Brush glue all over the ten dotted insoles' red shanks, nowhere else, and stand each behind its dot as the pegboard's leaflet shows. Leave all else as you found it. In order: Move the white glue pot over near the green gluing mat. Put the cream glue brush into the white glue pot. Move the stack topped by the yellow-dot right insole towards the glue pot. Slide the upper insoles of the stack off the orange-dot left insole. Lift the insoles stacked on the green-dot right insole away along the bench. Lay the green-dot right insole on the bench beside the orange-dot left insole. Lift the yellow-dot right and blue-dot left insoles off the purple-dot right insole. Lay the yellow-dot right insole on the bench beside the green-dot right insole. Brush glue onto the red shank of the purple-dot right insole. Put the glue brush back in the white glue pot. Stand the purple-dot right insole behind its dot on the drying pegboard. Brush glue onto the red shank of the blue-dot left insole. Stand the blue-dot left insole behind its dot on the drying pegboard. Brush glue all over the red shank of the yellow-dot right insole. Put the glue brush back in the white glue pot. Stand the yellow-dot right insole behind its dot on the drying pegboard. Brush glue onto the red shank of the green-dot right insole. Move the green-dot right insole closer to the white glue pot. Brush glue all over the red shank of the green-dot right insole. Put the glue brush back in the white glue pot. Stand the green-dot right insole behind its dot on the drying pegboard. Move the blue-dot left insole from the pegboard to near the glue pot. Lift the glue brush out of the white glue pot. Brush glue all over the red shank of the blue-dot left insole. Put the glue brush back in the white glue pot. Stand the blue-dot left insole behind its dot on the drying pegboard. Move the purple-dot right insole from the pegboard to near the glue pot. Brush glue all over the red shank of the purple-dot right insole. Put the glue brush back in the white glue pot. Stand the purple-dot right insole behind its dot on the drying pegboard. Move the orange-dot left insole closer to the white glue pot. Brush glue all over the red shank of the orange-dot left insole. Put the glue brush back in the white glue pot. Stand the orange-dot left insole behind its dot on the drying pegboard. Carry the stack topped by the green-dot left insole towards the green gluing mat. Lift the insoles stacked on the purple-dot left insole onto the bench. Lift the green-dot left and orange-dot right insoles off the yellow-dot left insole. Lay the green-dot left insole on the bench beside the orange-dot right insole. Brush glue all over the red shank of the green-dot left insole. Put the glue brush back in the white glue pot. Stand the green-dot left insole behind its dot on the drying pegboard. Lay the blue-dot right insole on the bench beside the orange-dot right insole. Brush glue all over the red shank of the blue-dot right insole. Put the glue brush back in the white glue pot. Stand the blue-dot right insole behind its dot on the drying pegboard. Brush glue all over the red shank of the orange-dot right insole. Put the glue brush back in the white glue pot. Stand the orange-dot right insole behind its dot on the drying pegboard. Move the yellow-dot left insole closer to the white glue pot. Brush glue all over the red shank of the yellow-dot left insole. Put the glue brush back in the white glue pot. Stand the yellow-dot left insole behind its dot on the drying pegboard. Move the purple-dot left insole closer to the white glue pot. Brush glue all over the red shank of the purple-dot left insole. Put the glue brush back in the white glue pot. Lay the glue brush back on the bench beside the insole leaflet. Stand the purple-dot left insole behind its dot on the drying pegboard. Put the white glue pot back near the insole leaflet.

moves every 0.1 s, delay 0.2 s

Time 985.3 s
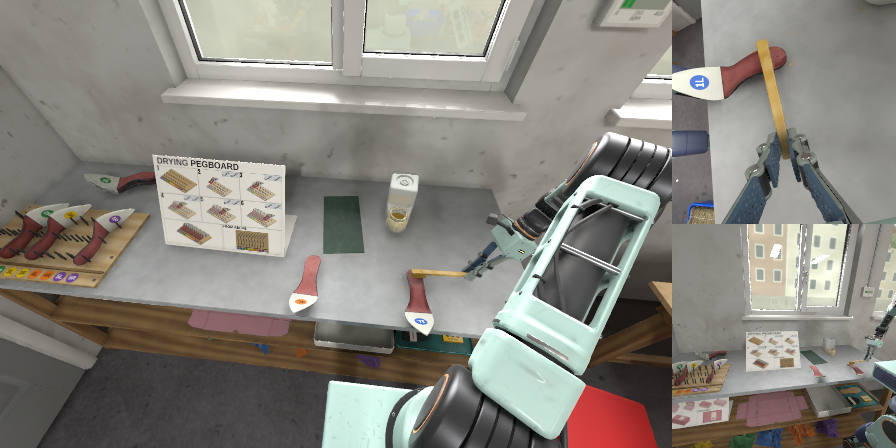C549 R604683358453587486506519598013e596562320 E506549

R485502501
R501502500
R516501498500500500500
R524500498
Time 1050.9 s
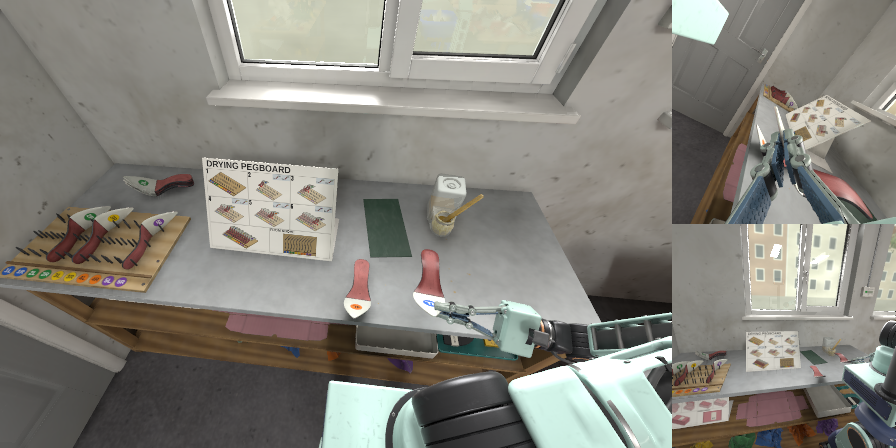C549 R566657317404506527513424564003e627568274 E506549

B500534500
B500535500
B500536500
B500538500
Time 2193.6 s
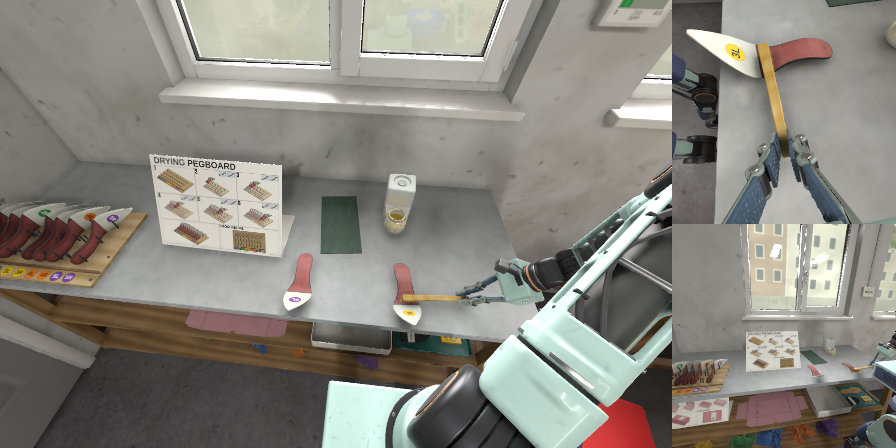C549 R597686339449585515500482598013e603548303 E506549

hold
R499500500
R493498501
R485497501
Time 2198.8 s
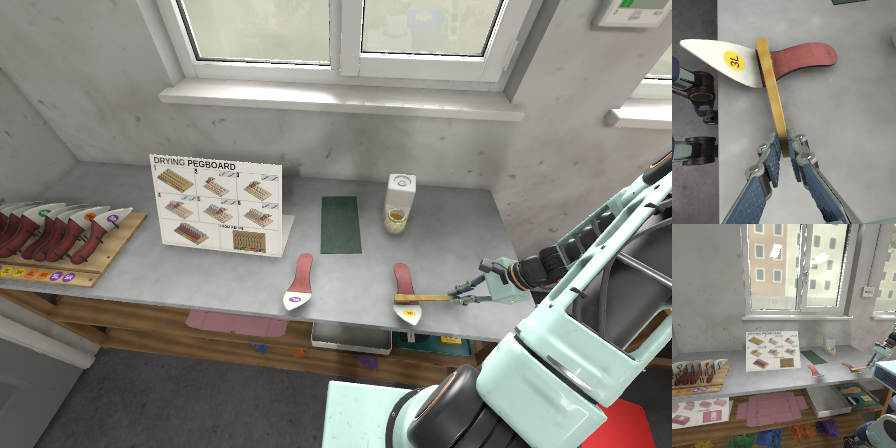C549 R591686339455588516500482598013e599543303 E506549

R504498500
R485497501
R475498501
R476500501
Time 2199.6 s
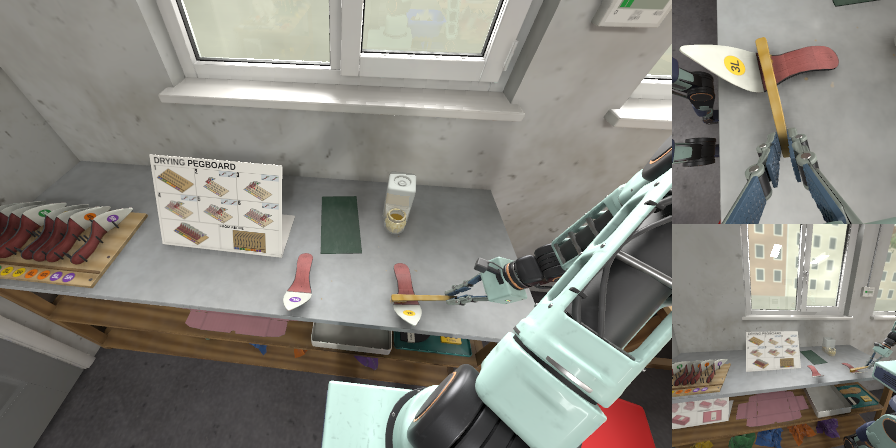C549 R588686339457589516500482598013e597541303 E506549

R522500499
R520500499
R512500500
R504500500
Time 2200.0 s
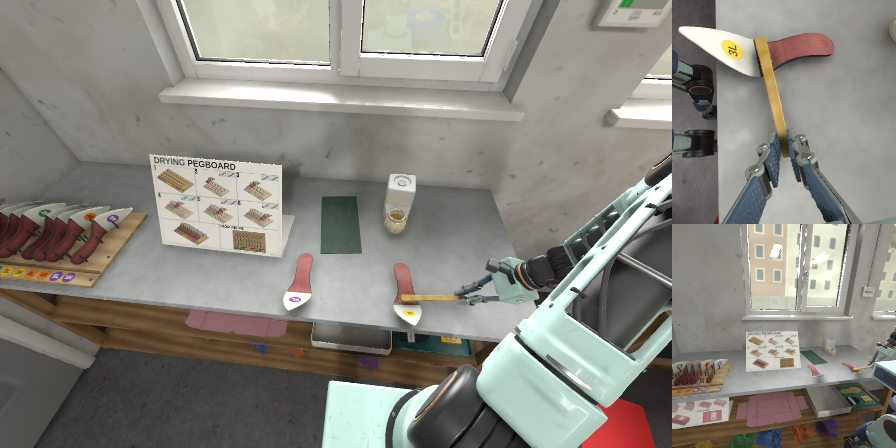C549 R596686339457589516499482598013e599543303 E506549

R500500500500500499500
hold
R499500500
R491499501
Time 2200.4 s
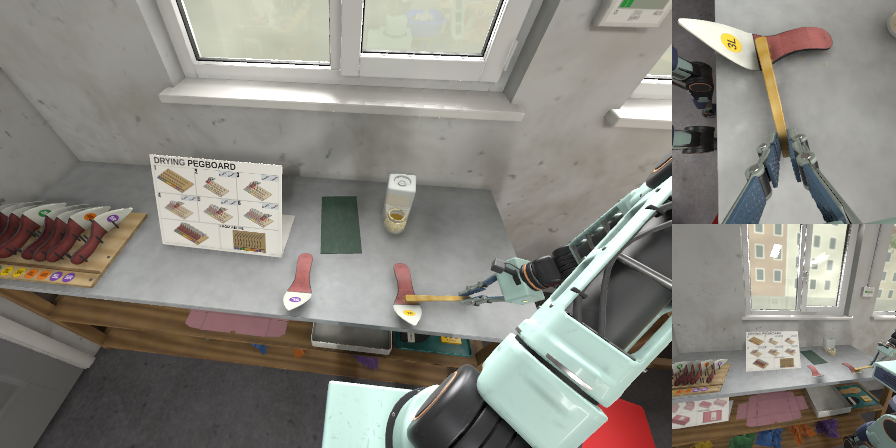C549 R598686339457589516500482598013e600544303 E506549

R482497501
R477498501
R477501500
R487502500
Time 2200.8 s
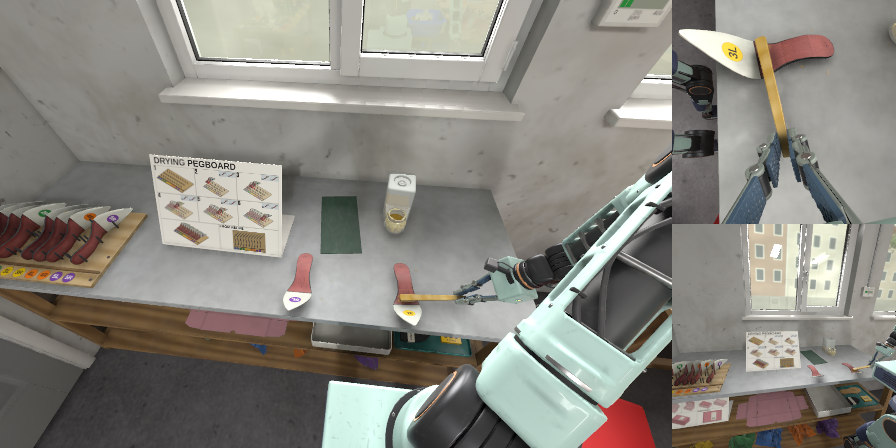C549 R594685339458589516499482598013e598542303 E506549

R498502500500500500500
R511501500
R520500499500500499500
R524500499
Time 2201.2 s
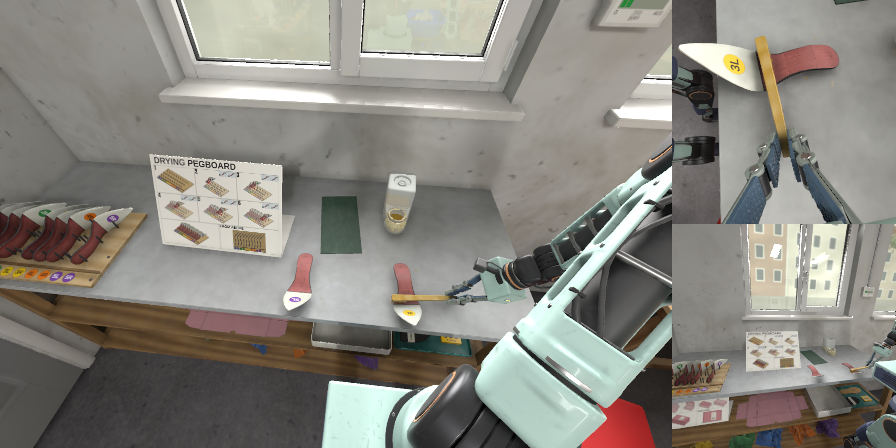C549 R589686339458589516499482598013e597541303 E506549

R521500499
R504498500
R485497501500501499500
R475498501
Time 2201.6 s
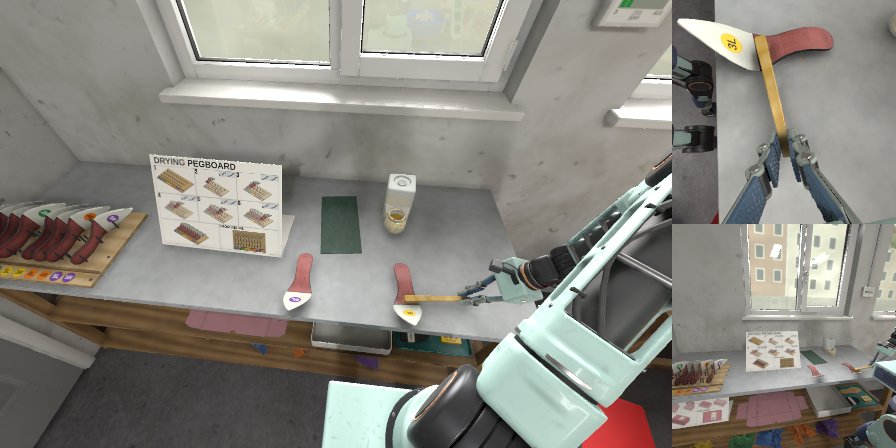C549 R598686339458590516499482598013e599543303 E506549

R475500500
R486502500
R498503500
R511502500500500500500
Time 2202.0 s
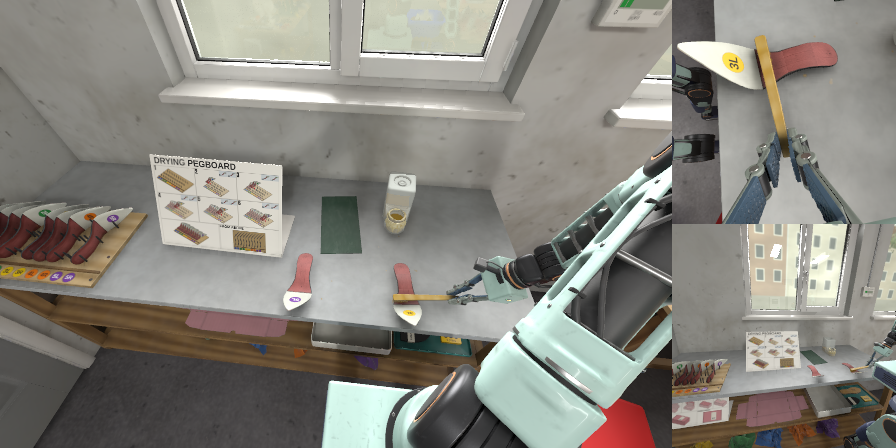C549 R588685339460590516500482598013e596540303 E506549

R520500499
R524499499500500499500
R521500500
R504499500500500499500
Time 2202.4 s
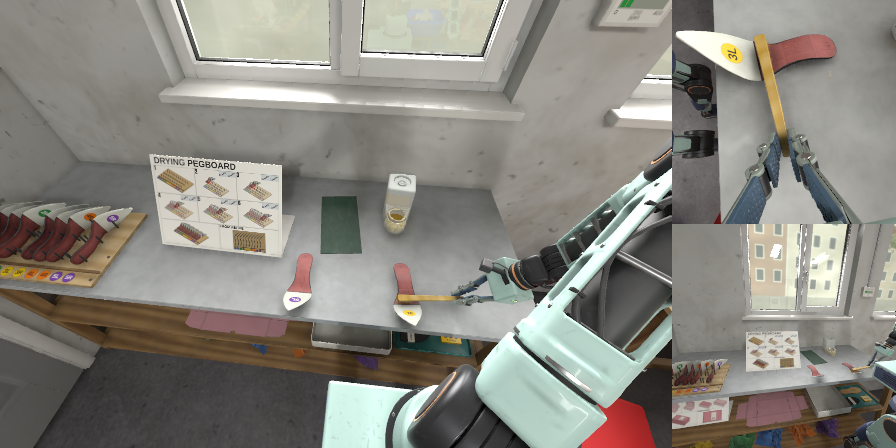C549 R594686339460590516500482598013e597541303 E506549

R484497500
R475497501
R476500501
R486502501
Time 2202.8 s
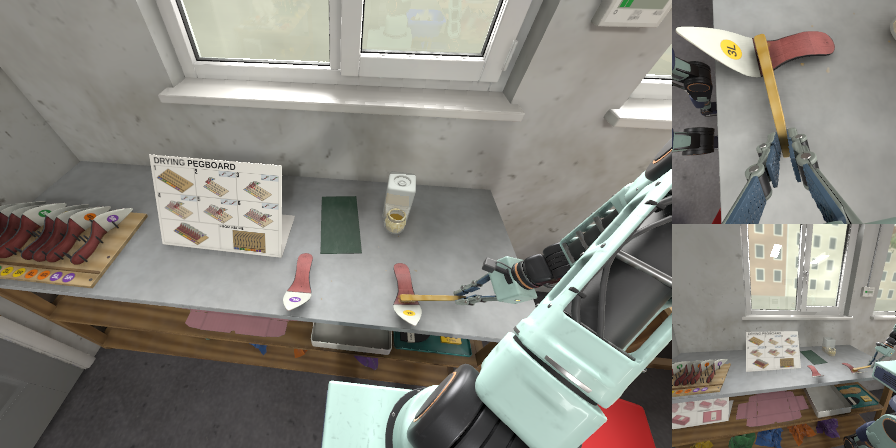C549 R593685339461591516500482598013e597541303 E506549

R499503500500500500500
R511501499
R520500499
R524500499500500499500
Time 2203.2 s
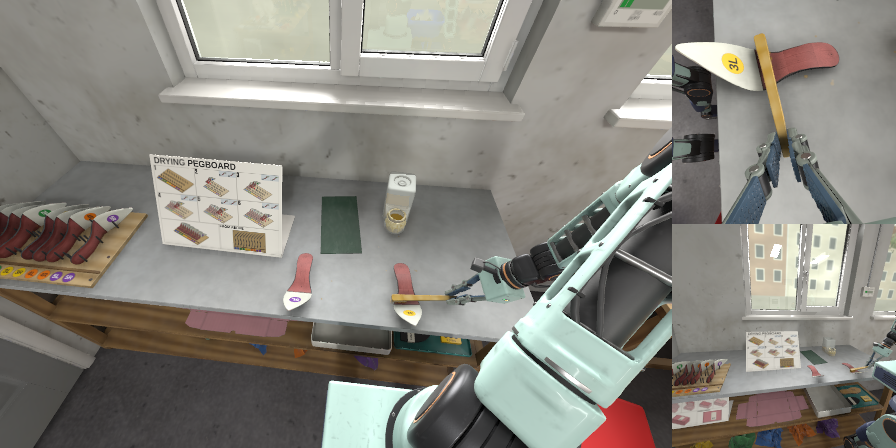C549 R589686339461591516500482598013e596540303 E506549

R521500500
R504498500
R485497501500500499500
R475498501
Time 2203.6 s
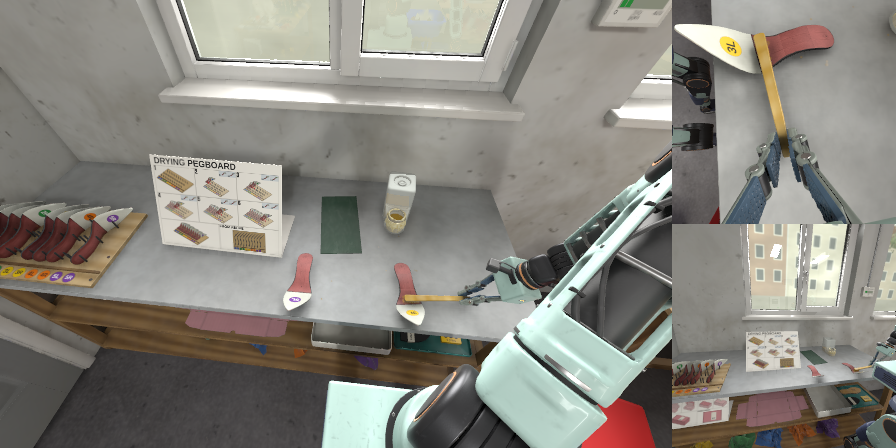C549 R597685339461591516500482598013e598542303 E506549

R475500500
R486502500
R499502501
R511502500
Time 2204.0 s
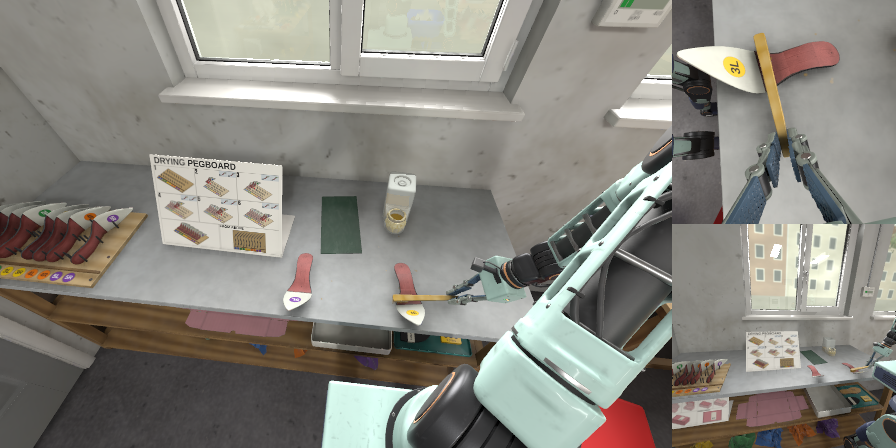C549 R588685339462591516499482598013e595539303 E506549

R520501499500501499500
R524500499
R521500499500500499500
R504498500
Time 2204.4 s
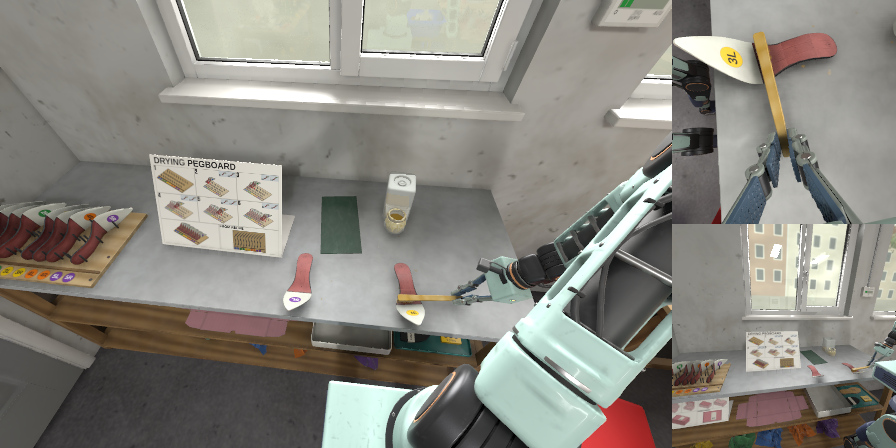C549 R594686339463591516500482598013e596540303 E506549

R485496501
R475498501
R475501500
R486502501500500500500
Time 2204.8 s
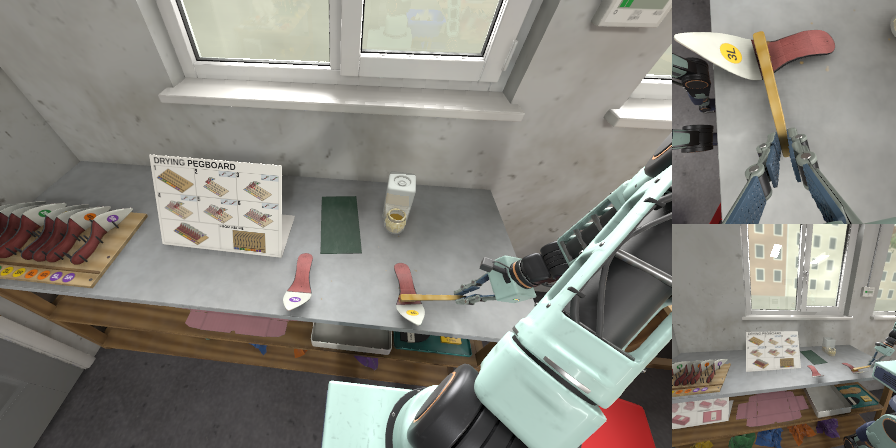C549 R593685339464592516500482598013e596539303 E506549

R499502500
R511501500500500500500
R520500499
R524500499500500499500
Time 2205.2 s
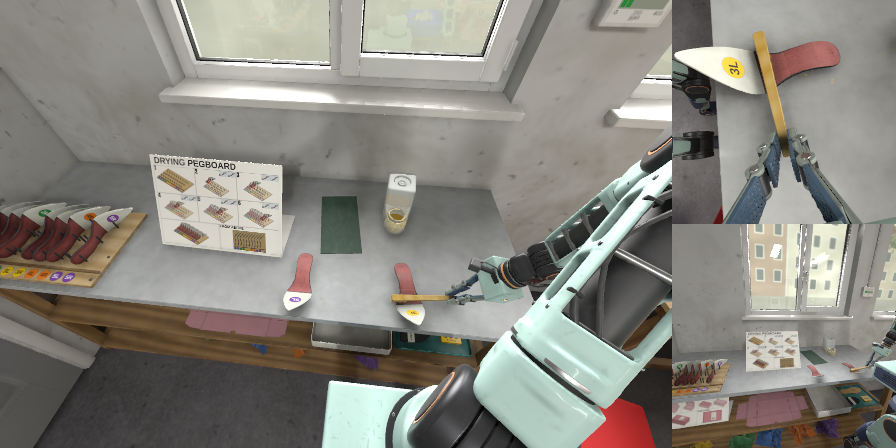C549 R589685339464592516500482598013e594538303 E506549

R521500499
R504498500
R485497500
R474498501
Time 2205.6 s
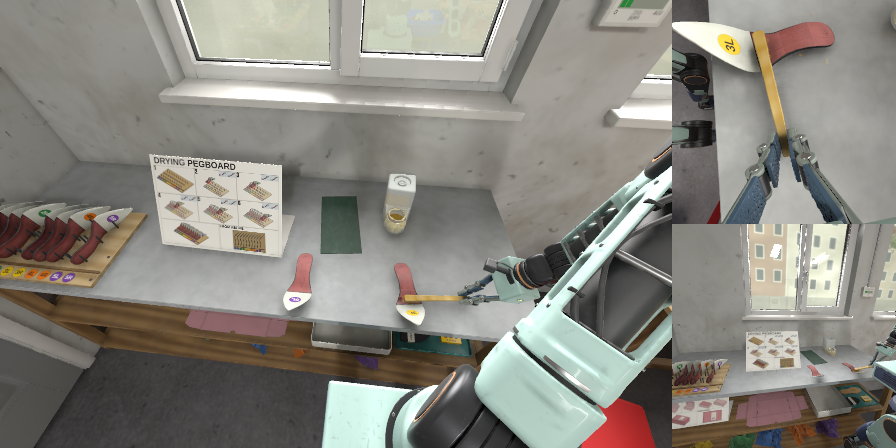C549 R597685339465592516499482598013e596540303 E506549

R476501501
R486502501500500500500
R499502500
R511501499500500500500
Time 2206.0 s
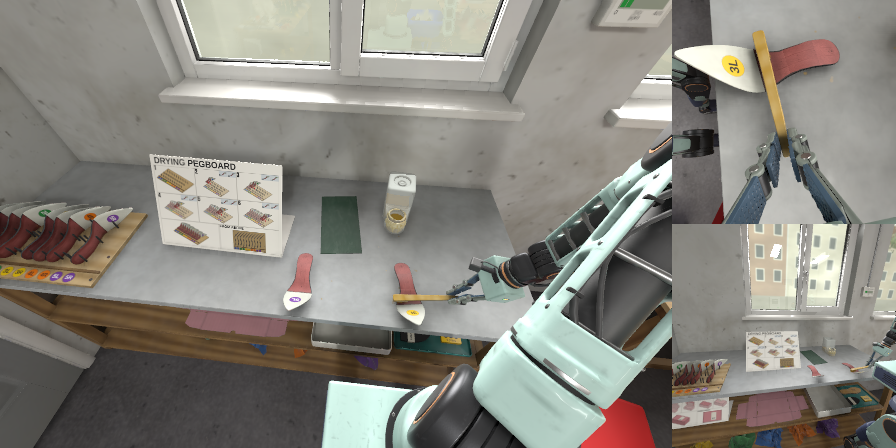C549 R588685339465592516499482598013e594538303 E506549

R519501499
R523501498500500499500
R521499500
R511491515502501499500
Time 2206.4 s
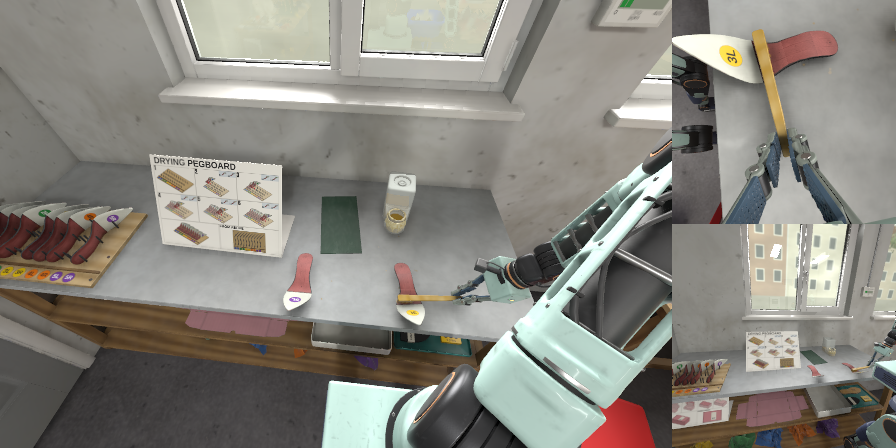C549 R593686339465592516499482598013e595539303 E506549

R500484531
R494487540491500500500e473503530
R494493542479500501500e463521551
R496498533477500500500e467527548
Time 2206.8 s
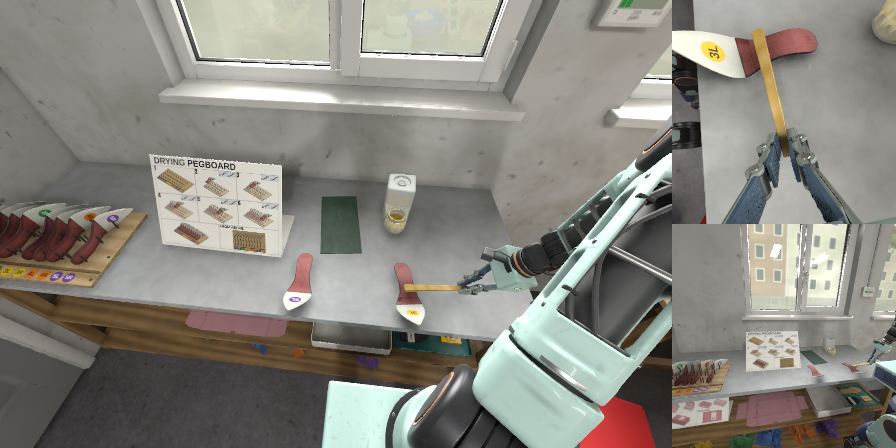C549 R597682346466592518500481598013e593538304 E506549

R498499516487500499500
hold
hold
hold
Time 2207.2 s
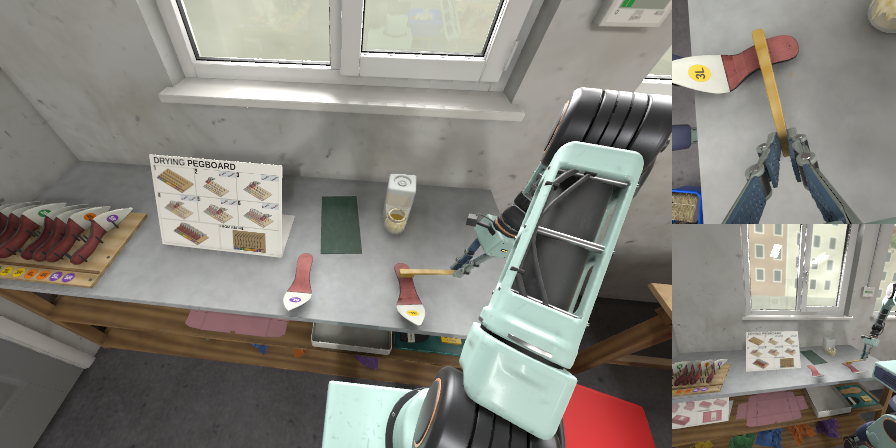C549 R595680359466594493500507600013e581547321 E506549

R500493501
R499483502
R494474511501499497500
R488468521501498495500
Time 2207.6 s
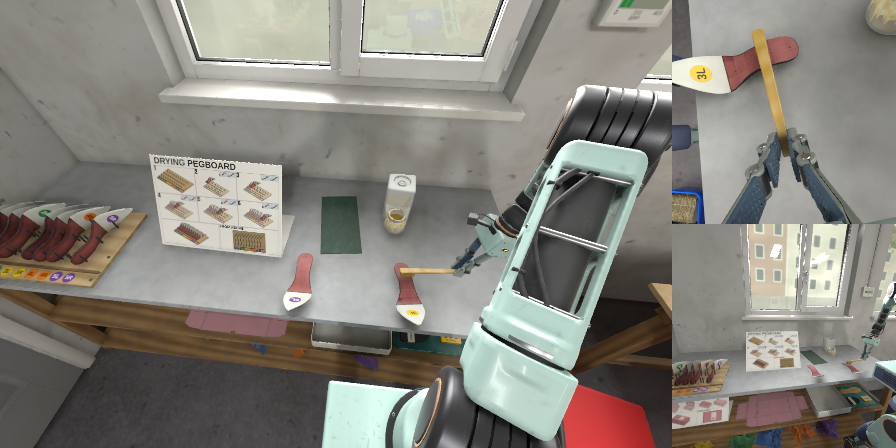C549 R595678359466594494500507600013e581546320 E506549

R484466528501498494500
R483466531501498494500
R483466531501498494500
R483467531502499493500
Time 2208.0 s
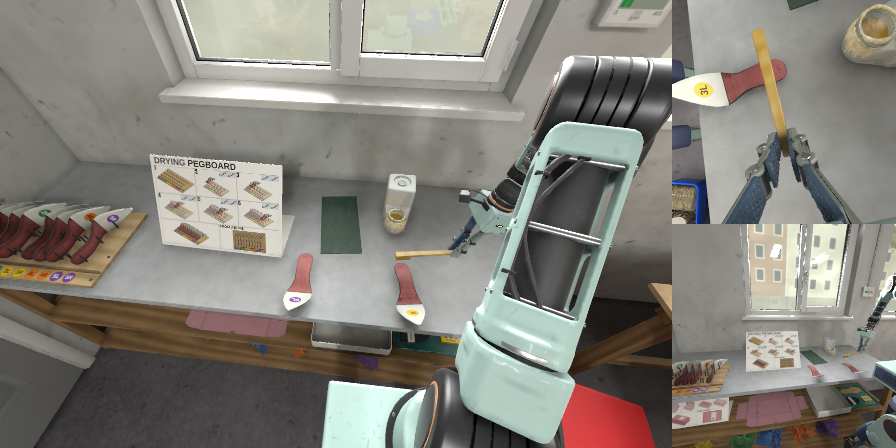C549 R590664368474596495498505600013e572538319 E506549

R484466531502498493500
R484466531501498494500
R483467531501498494500
R483467531502498493500
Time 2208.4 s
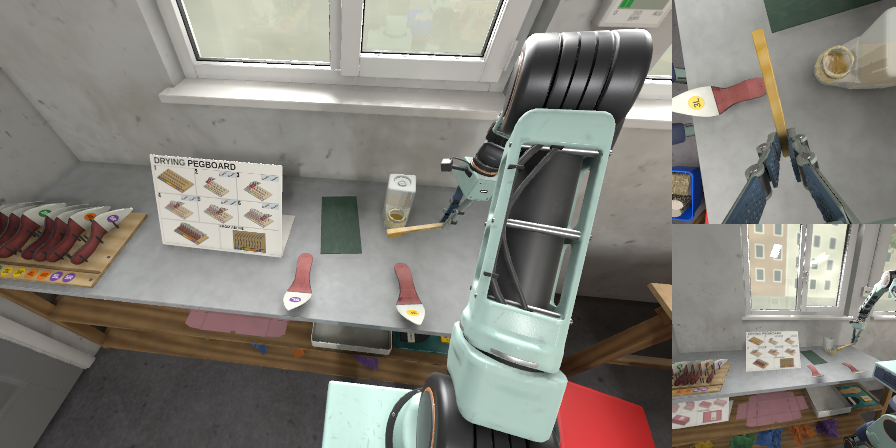C549 R582649382484599497495502600013e560533318 E506549

R483466531502498493500
R484468529501499494500
R489478522501499495500
R493486514501499497500
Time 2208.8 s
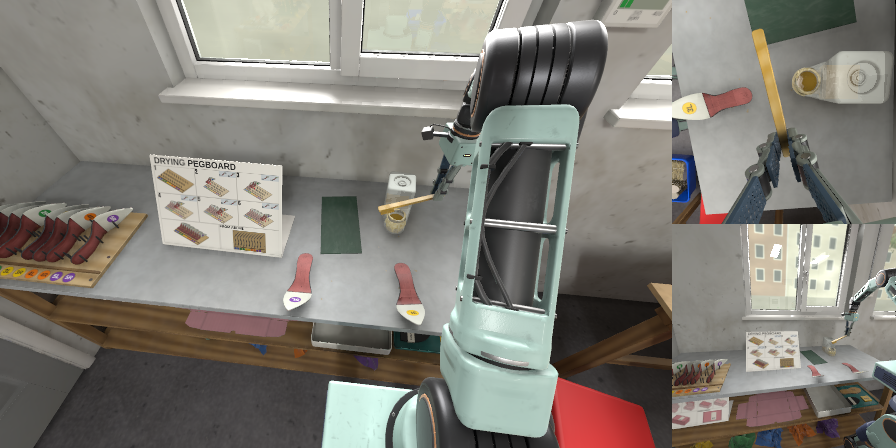C549 R575634396494600499493501600013e552532319 E506549

R496493507
hold
hold
hold
